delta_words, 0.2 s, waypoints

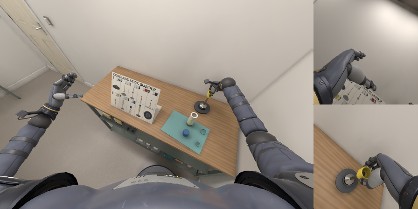R 399 609 533, 0 100 2, 31 -2 95, 35, tips 15 22 124, 21 72 125, 4 73 125, -12 67 122, -27 69 110. L -388 375 377, 90 -6 44, 42 43 -80, 96, tips 15 12 123, 21 -106 124, 4 -106 125, -13 -107 122, -28 -104 102. Camera 810, 0 82 57, 100 0 0

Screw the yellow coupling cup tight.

R down 4 cw 24 close 15t503531489i499481495m501488496r500500500l500501500 L away 1
